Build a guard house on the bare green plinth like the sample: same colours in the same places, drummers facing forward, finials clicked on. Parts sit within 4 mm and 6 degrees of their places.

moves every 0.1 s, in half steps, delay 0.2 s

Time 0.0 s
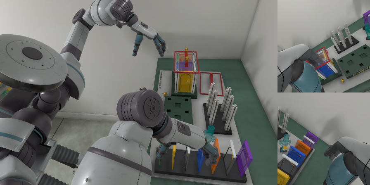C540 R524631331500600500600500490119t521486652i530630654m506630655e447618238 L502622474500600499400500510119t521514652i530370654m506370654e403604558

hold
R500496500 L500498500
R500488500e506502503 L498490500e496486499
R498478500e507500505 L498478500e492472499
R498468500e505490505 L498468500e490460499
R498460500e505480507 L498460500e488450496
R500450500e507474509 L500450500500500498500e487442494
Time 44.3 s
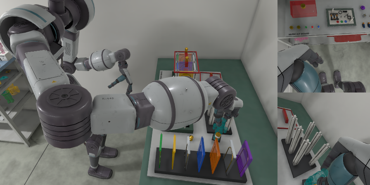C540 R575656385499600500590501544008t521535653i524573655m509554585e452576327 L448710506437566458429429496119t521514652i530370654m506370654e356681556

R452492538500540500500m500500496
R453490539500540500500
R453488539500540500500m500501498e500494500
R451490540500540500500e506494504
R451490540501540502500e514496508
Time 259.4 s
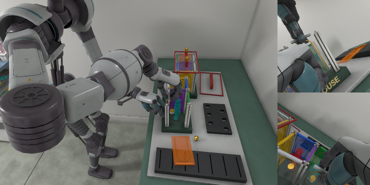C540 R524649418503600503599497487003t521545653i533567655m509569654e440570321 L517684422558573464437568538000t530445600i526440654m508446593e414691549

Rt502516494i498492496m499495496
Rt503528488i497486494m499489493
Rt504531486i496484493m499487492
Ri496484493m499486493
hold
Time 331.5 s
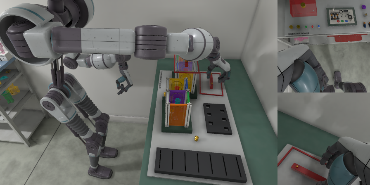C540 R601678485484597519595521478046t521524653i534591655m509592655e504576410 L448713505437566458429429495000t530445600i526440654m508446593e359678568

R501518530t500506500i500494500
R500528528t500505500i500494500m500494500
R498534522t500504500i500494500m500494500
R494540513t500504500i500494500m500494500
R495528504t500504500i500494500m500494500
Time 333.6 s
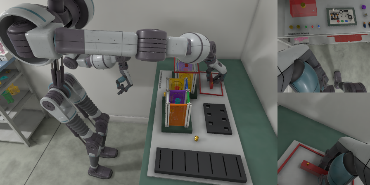C540 R601686492484597519595520477011t521541653i534572655m509572654e505582417 L448713505437566458429429495000t530445600i526440654m508446593e359678568

R500416500
R500402500e500438483
R500392500e498430484
R500388500499498498500e494432483
R499386498e491434482
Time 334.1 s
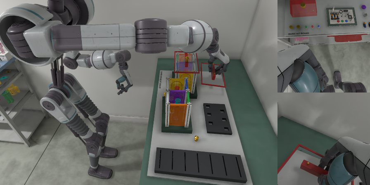C540 R601666492484597519595520477010t521541653i534572655m509573654e505571413 L448713505437566458430429495000t530445600i526440654m508446593e359678568

R493388494499498498500e490434478
R485394489499496498500e486436469
R473398474499496496500e480432452
R460406457e470430434
R441430441499498498500e464438417
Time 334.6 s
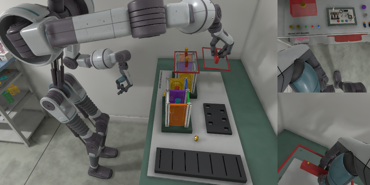C540 R599637490487597518596517479010t521541653i534572655m509573654e502553406 L448713505437565458430429495000t530445600i526440654m508446593e359678568

R431446432499498498500e459448409
R426460425499498498500e453456405
R424474424500496500500e448464404
R423482422500496500500e444470406
R421480423499498498500e441476409
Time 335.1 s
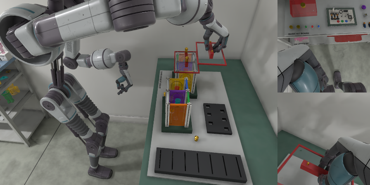C540 R582622474490598517597513481010t521541653i534572655m509573654e492537385 L448713505437565458429429495000t530445600i526440654m508446593e359678568

R421478421499498498500e435478409
R421480421499498498500e432482412
R421480421e429486416
R421484421498496501500e425492417
R423484422499496498500e419496418
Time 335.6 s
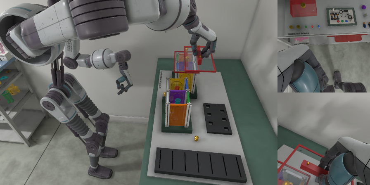C540 R562616454493598516598510483010t521541653i534572655m509573654e476530360 L448713505437565458430429495000t530445600i526440654m508446593e359678568

R423492422e418506420
R425516426499498498500e425520428
R433546431e434530435
R452574452499496498500e461544455
R472588472e485544472
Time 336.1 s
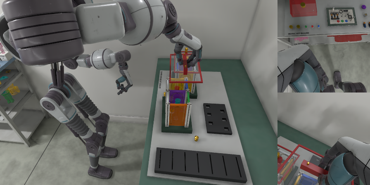C540 R541617434496599516599507485010t521541653i534572655m509573654e455531339 L448713505437565458430429495000t530445600i526440654m508446593e359678568

R487588488
R497562497
R500530500499500498500
R498510501
Rt504525491m498487494
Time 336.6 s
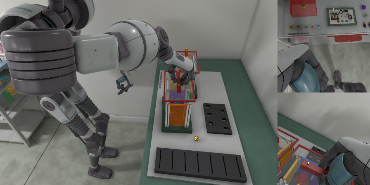C540 R536636428496599515599506486010t521541653i534572655m509573654e451542332 L449713505437566458429429495000t530445600i526440654m508446593e359678568

hold
hold
hold
hold
R500500500
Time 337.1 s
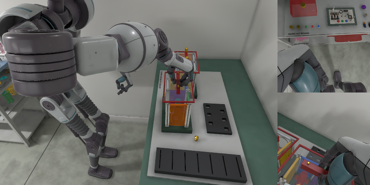C540 R536636428497599515599505486010t521541653i533572655m508572654e451543332 L448713505437566458429429495000t530445600i526440654m508446593e359678568

R500504500501498502500
R502508499500496506500
R503512497500496506500
R504510499502496506500
R502510499
R500510500
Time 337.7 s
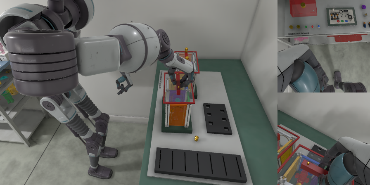C540 R536638428493599515599508488010t521541653i533572655m508572654e452543332 L448713505437566458429429495000t530445600i526440654m508446593e359678568

R498512501e503500501
R498510501
R500510500
R500512500
R500510500
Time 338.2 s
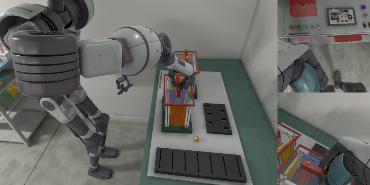C540 R536641428492598516599510490010t521541653i533572655m508572654e452544332 L448713505437566458429429495000t530445600i526440654m508446593e359678568

R500506500
hold
hold
Rt502514496i499491497m500493497
R500502500t500501500i500499500m500499500
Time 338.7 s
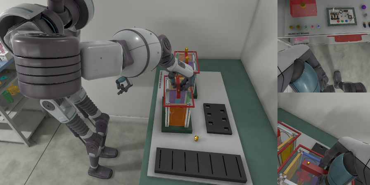C540 R536643428492598516599510490010t521541653i533572655m508572654e453545332 L448713505437566458429429495000t530445600i526440654m508446593e359678568

Rt500499500i500501500m500501500
hold
R500500500t500500499i500501500m500501500
R500494500i500501500m500501500
R500478500t500496500i499505500m500505500
R500460500t500491500i499510499m500509499e489476500
R497450499t500488501i500512500m501511500e488472502
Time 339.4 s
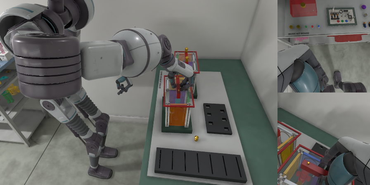C540 R536642428492598516599510490015t521539652i534574655m508575655e453545332 L448713505437566458429429495000t530445600i526440654m508446593e359678568

R500450496498498501500t500489501i501512500m501511500e484472498
R508464471497492499500i501508500m501508500e474486488
R520478441495486498500m500505500e460498475
R525502413495484498500e453514467
R529510401496482495500e446528461
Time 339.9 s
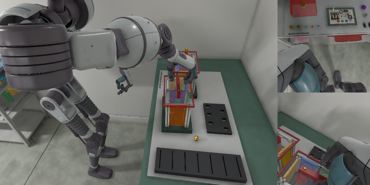C540 R537631426492599515599509492043t521525653i534590655m509589654e448540331 L448713505437566458429429495000t530445600i526440654m508446593e359678568

R529516397495480493500e448548460
R528526399493480494500t500501500e451552461
R528540406493480494500e467544474
R525556415495480493500e476532483
R518580435495480493500e489542487
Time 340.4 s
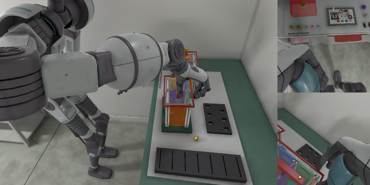C540 R544634401494599509599505509046t521524654i534591655m509591654e436548321 L448713505437565458430429495000t530445600i526440654m508446593e359678568

R513594454495480493500e496562489
R505606474495480493500
R504604488495482491500
R499608498495484493500
R499602503498488494500e522542507
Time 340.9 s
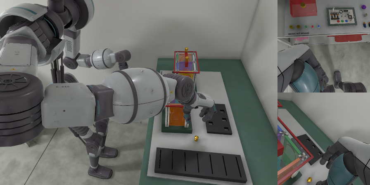C540 R548655385498600503596501527045t521525654i534591655m509591654e433561318 L448713505437566458429429495000t530445600i526440654m508446593e359678568

R501584502e520532507
R499562503
R500532500
hold
hold
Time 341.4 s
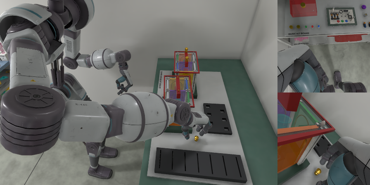C540 R549679385501600501593498536045t521525654i534591655m509591654e439571320 L448713505437566458429429495000t530445600i526440654m508446593e359678568

hold
hold
hold
R515490499500492500500e505498502
R526480496500484500500e513498506
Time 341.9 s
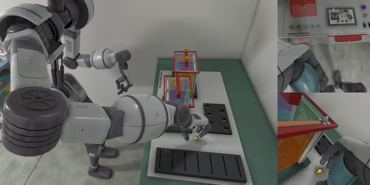C540 R548680385502600501594498535045t521525654i534591655m509591654e439572320 L448713505437566458429429495000t530445600i526440654m508446593e359678568

R533494496500482500500e521502511
R532514499500484500500e530508516
R521514498500490500500
R508506499
hold
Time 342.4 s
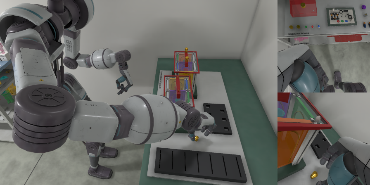C540 R555680384502600501588498547045t521525654i534591655m509591654e443572322 L448713505437566458429429495000t530445600i526440654m508446593e359678568

hold
hold
hold
R497512508t500503500i500498500m500498500
R491520516t500506500i500494500m500495500
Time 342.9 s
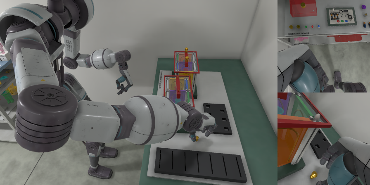C540 R555680384502600501588498547045t521525654i534591655m509591654e444573323 L448713505437566458429429495000t530445600i526440654m508446593e359678568

R489530517
R495532510t500505500i500494500m500495500
R498536505t500505500i500494500m500495500
R501530502t500505500i500494500m500495500
R500518500t500505500i500494500m500495500e508502505
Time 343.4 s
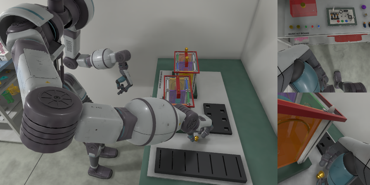C540 R554687387501600501588498548032t521532654i534584655m509585654e445575324 L448713505437566458429429495000t530445600i526440654m508446593e359678568

Rt500505500i500494500m500495500e505496502
Rt500505500i500494500m500495500
Rt500505500i500494500m500495500
Rt500506500i500494500m500495500
Rt500506500i500494500m500495500
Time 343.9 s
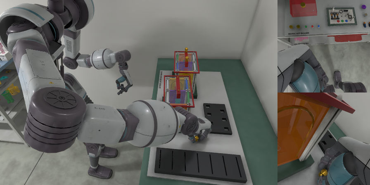C540 R554690387502600501588498547016t521539654i534574655m509577654e447576325 L448713505437566458429429495000t530445600i526440654m508446593e359678568

Rt500506500i500493500m500495500
Rt500502499i499498499m500495500
Rm500495500
R500496500t501510497i499494498m500498498
R500474500t502521494i498489497m500495496
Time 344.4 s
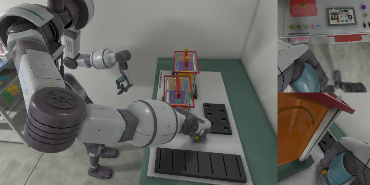C540 R554690387502600501588498547007t521542654i534569655m509570655e447576325 L448713505437566458429429495000t530445600i526440654m508446593e359678568

R500448500t502525492i497487496m499493495
R500420500t503522493m499491496
R500402500500502500500i497487495e476456488
R500390500503510501500t504522493i497486495m500490496e471450485
R500388500504518500500t504524491i497485494m500489495e469454486
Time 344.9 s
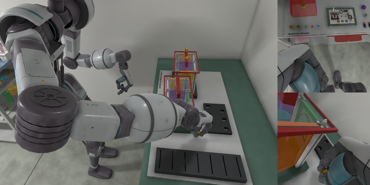C540 R554677387502600501588498547003t520546653i534568655m508570654e444573323 L448713505437566458429429495000t530445600i526440654m508446593e359678568

R497390503504522500500t504527490i496484494m499488494e467460487
R497386510502522499500t505528488m499487493e470460490
R492394524502522499500t505528489e478464493
R485406544504522499500t504528489m500488494e492468501
R479422568504522499500
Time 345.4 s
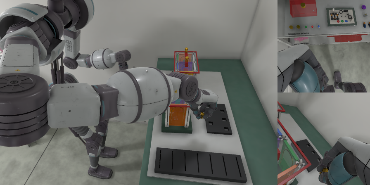C540 R553648389503600504595496532000t520548653i535566655m508570654e435561319 L448713505437566458429429495000t530445600i526440654m508446593e359678568

R473440587504522499500
R468468600502522499500
R468478607502522499500e549484526
R466486607504522499500e558482534
R466488607504520499500e564484540
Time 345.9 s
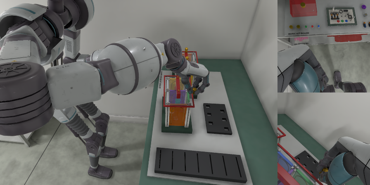C540 R546632410506600506599493511000t520548653i535567655m509570654e437555321 L448713505437566458430429495000t530445600i526440654m508446593e359678568

R465492605504520499500e571490546
R470490599503520497500e574488553
R475510574501516497500
R486524546500512500500
R493522520
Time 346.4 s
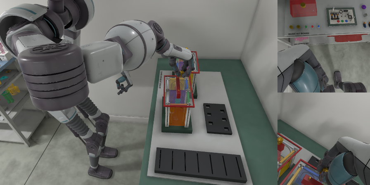C540 R538629437510599508599491492000t521548653i535567655m509570654e454552332 L448713505437566458429429495000t530445600i526440654m508446593e359679568

hold
Rt504524490i495486494m499489495
Rt503518493i496489495m499492496
hold
hold
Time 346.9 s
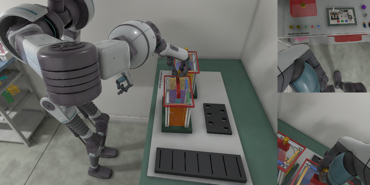C540 R537632441510599507599491488000t521548653i535567655m508570654e460553336 L448713505437566458429429495000t530445600i526440654m508446593e359678568

hold
hold
R498500501501500497500
R497500503
R495502504501500497500
R496500506500500496500
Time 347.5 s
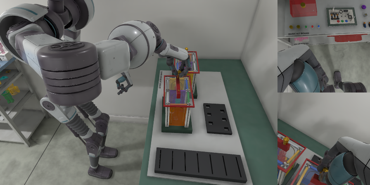C540 R537632441510599508599491488000t521548653i535567655m508570654e460553336 L448713505437566458429429495000t530445600i526440654m508446593e359678568

R495504504
R499508503
R500512500
R500512500
R500512500
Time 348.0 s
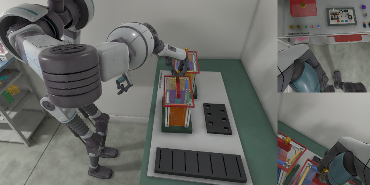C540 R536633442513599508599488488000t521548653i535567655m508570654e461555336 L448713505437566458429429495000t530445600i526440654m508446593e359678568

R500512500
R500500500t503523492i496486495m500490496
Rt503522491
hold
hold
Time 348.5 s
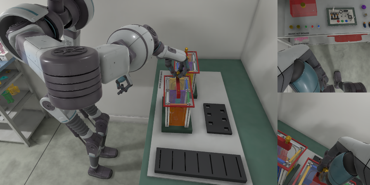C540 R536634442513599508599488488000t521548653i535567655m508570654e461556336 L448713505437566458429429495000t530445600i526440654m508446593e359678568

hold
hold
R500494500t503518493i496489495m500492496
R500490500
Ri496489496
hold
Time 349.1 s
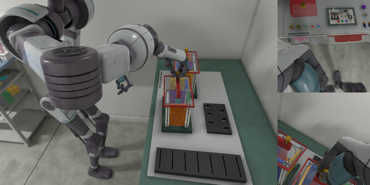C540 R536634442513599508599488488000t520548653i536566655m508570654e461556336 L448713505437566458429429495000t530445600i526440654m508446593e359678568

R500500500
hold
hold
R500500500499500498500
R498500501496500495500
R496504501496500495500
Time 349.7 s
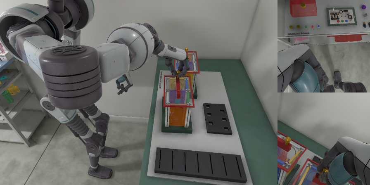C540 R536633442513599508599488488000t521548652i535567655m508570654e461555336 L448713505437566458429429495000t530445600i526440654m508446593e359678568

R498508501
R500512500
R499512498
R500512500
R500500500t503522492i496486495m500490496
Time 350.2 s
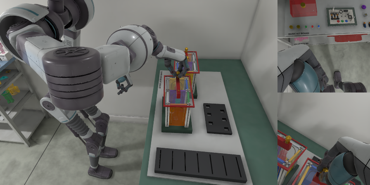C540 R536634442515599506598485489000t521548652i535567655m508570654e461556336 L448713505437566458429429495000t530445600i526440654m508446593e359678568

hold
hold
Ri495487494
hold
hold
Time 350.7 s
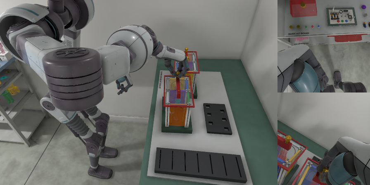C540 R536634442515599506598485489000t520548653i536566655m509570654e461557336 L448713505437566458429429495000t530445600i526440654m508446593e359678568

Rt503518493i496489495m500492496
R502498499i496489496
R502494499
R500490500
hold
hold
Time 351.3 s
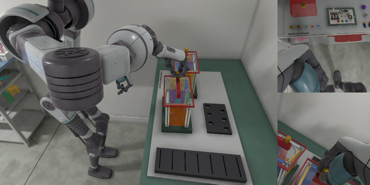C540 R536634442515599506598486489000t521548652i535567655m509571654e461557336 L448713505437566458429429495000t530445600i526440654m508446593e359678568

R500500500
hold
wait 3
R500504500502500499500
R500508500
R498512501
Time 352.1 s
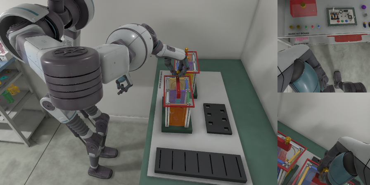C540 R536633442515599506598485488000t521548652i535567655m509571654e461556336 L448713505437566458429429495000t530445600i526440654m508446593e359678568

R500512500
R500512500
R500500500t503521492i496487495m500490496
hold
hold
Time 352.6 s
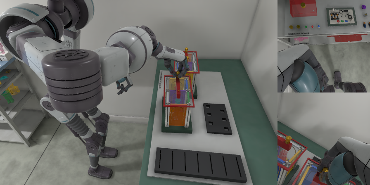C540 R535635442516598507598485488000t521549652i535568655m509571654e461558335 L448713505437566458429429495000t530445600i526440654m508446593e359678568

hold
hold
hold
R500496500t503518493i496488495m499491496
R500490500
hold
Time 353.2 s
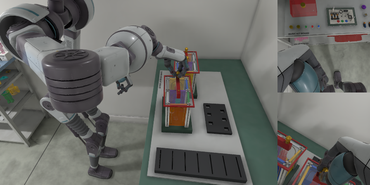C540 R535634442516599507598485488000t521549652i535567655m509570654e461558335 L448713505437566458429429495000t530445600i526440654m508446593e359678568

R500496500t503518494
hold
hold
hold
hold
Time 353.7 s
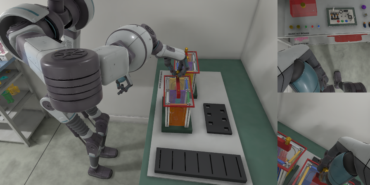C540 R535633442516599507598485488000t520549653i535567655m508570654e461557335 L448713505437566458429429495000t530445600i526440654m508446593e359678568

R500500500496500495500
R501502502495500491500
R501508502497500493500
R500512500499500496500
R500512500
R498512501
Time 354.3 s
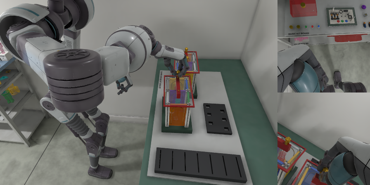C540 R536633442520598505597481489000t520549653i535567655m508570654e461558336 L448713505437566458429429495000t530445600i526440654m508446593e359678568

R498514501t503519493i496488495
R500500500t504522492i496486495m500490496
Rt504523491m500489495
Ri495485494
hold
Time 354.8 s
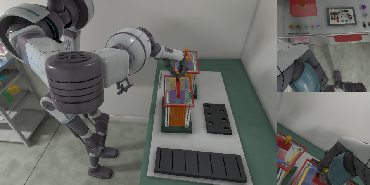C540 R535634442520598504597480489000t520549653i535567655m508570654e462559336 L448713505437566458429429495000t530445600i526440654m508446593e359678568

hold
hold
R500494500t503519493i496487495m500491496
R500490500t503517493i497488495
R500490500
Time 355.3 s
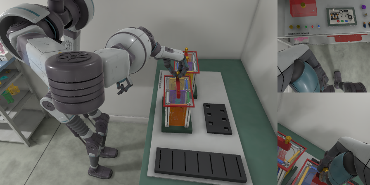C540 R536634442520598504597480489000t520549653i535568655m508570654e462559336 L448713505437566458429429495000t530445600i526440654m508446593e359678568

hold
hold
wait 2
R500502500498500501500
R500504500499500503500
R500508500
